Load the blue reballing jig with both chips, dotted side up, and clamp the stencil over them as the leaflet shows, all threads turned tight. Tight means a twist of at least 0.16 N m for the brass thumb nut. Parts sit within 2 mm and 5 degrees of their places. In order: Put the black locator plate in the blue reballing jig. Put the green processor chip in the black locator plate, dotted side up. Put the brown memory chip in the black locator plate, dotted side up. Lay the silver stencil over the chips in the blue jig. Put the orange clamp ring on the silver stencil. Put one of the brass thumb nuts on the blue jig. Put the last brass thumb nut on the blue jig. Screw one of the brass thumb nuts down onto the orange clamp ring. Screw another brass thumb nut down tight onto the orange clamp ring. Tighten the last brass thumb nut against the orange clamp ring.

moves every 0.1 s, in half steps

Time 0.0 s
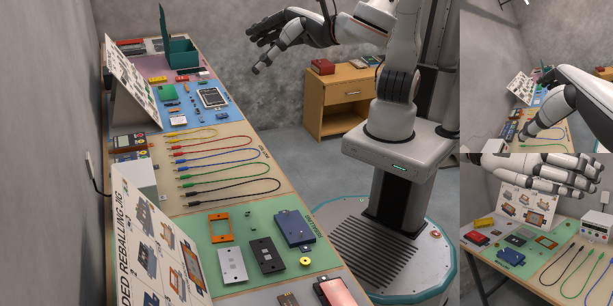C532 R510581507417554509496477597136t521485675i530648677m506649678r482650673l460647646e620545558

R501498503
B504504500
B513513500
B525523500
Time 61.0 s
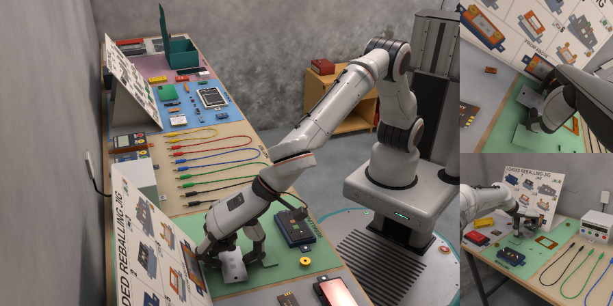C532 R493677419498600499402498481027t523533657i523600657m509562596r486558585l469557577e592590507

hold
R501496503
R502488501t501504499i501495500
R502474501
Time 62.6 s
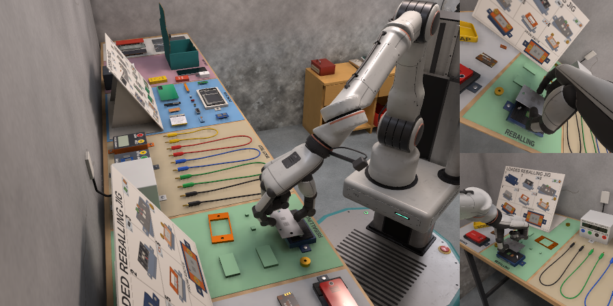C532 R526667444497600498404497473026t524534655i524599657m509562595r485558585l469557577e619574537

R534512525
R519510515
R510504507
R504502505
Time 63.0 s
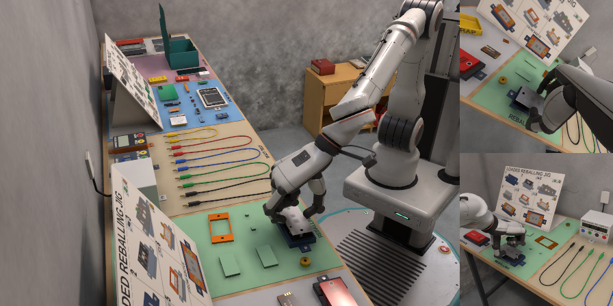C532 R531669447498600499404498472026t524534655i524599657m509562595r485558585l469557577e622574541

hold
hold
hold
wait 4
R499500502
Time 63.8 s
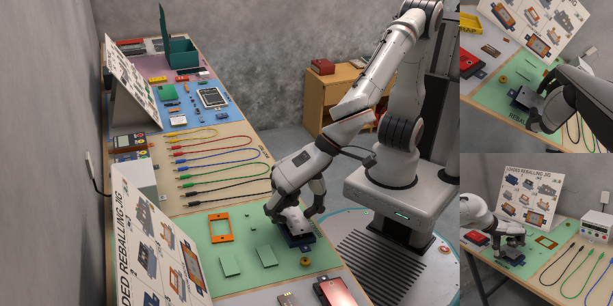C532 R531669448499600499404498472026t524534655i524599657m509562595r485558585l469557577e622574541

R497502501501500498500
R499502502
R499502502i500496498
R501502503
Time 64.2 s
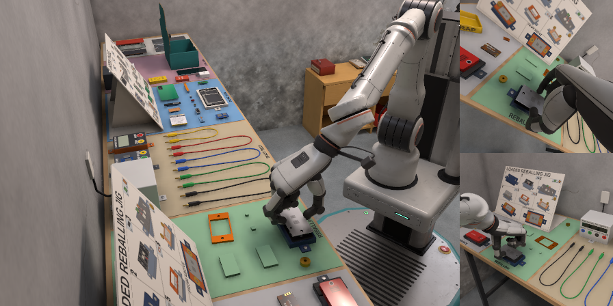C532 R531670448499600500404499472026t524534655i524599657m509562595r485558585l469557577e621574540

hold
R499502502
R499504502
R502508501
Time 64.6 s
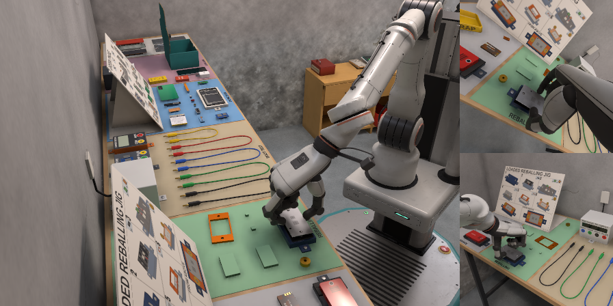C532 R530671448499600500404499472026t524534655i524599657m509562595r485558585l469557577e621574540

R502506501
R500506500
R499506502
R501506503
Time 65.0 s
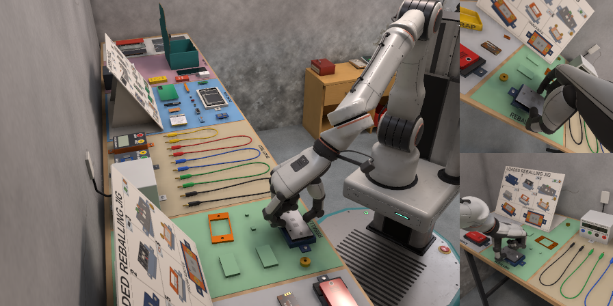C532 R530673448499600500404499472026t524534655i524599657m509562595r485558585l469557577e620574539

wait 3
Rt500502499i500498499
Rt501500500i500499500
Rt500499500i500501500
Rt500498500i500502500
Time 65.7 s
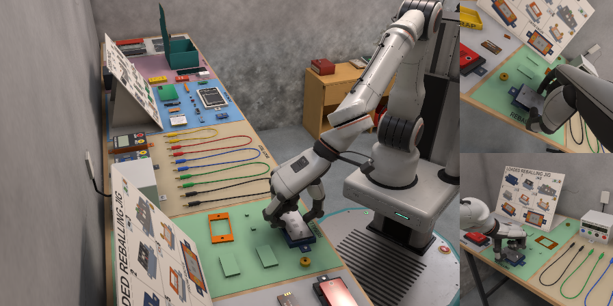C532 R531673448499600500404499472026t524534655i524599657m509562595r485558585l469557577e621574539

Rt500497500i500503500
R500500500t499496502i499503502
Rt499496504i499503504
Rt499498504m500500503r500499503l500499502
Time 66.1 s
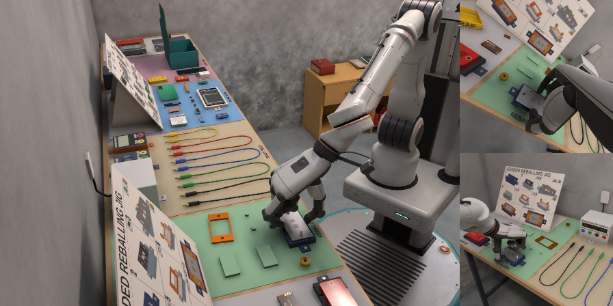C532 R531673448499600500404499472032t523529657i523603659m509562595r485558585l469557577e620574539

R499496502m500500506r500498504l501498504
R501496503r500500503
R499486502m500500503r500500503l501500502
R499468502m500500502l500500502
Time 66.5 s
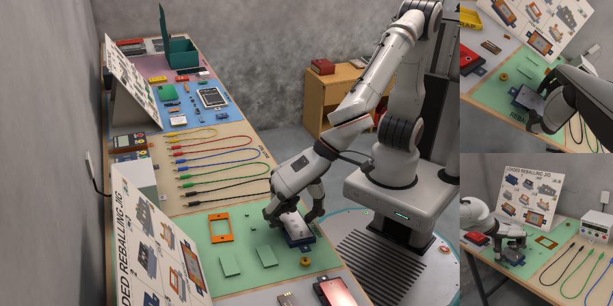C532 R530672448499600500404499472033t522529659i522604661m509562601r486557589l469555581e621574540

R479460505499502502500t500501499i500500499m500500503r500500503l500500502
R445468509500504500500m500500503r500500503l501500502
R415482511498508499500l501500502
R400494512498510499500m500500501
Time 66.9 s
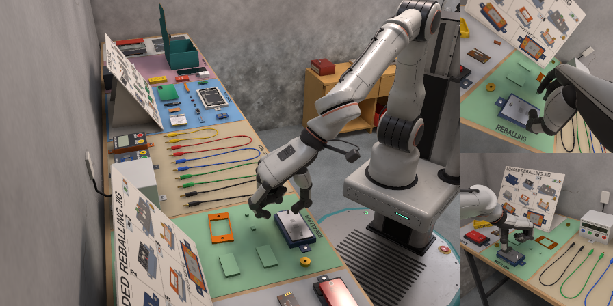C532 R520666449500600499403499475032t523530659i523604660m509562604r486557593l470555584e618575537

R395498513499510502500m500500501r500500501
R395498513500510504500
R399502514500510504500
R409512512498508504500
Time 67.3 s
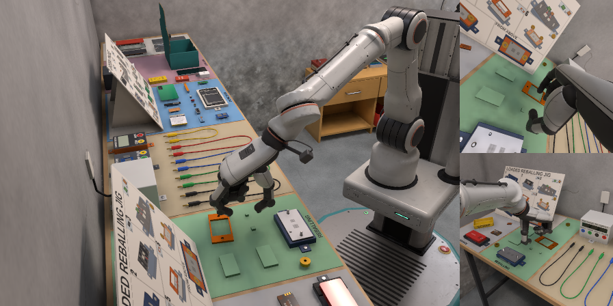C532 R497666451499600499402499483032t522530658i523604660m509562605r486557594l470555584e605578528

R428520511i500499500
R452528508501502503500
R472524505
R487518502
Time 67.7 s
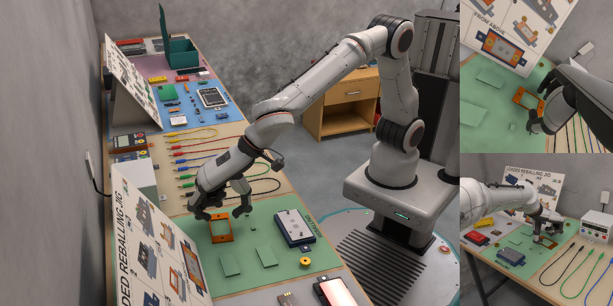C532 R485671453500600500401500485031t522530658i523603660m509562605r486557594l470555584e597581524

R495506502
hold
hold
hold
